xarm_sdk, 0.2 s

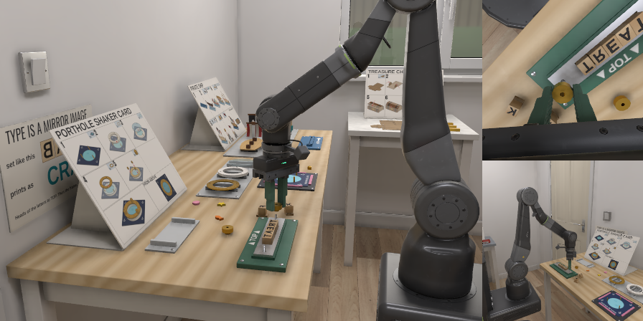R 419 -44 65, 0 0 -100, 52 85 0, 27. Base. Camera 179 961 452, 30 -92 -26, -95 -31 -1
arm.set_servo_cartesian([419.0, -43.7, 64.7, -179.9, -0.2, 148.6])
arm.set_gripper_position(208)
base.move(0.0, 0.0, 0.0)

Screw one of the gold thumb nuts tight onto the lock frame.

arm.set_servo_cartesian([418.2, -42.5, 62.5, -180.0, -0.2, 148.4])
arm.set_gripper_position(140)
base.move(0.1, 0.0, 0.0)
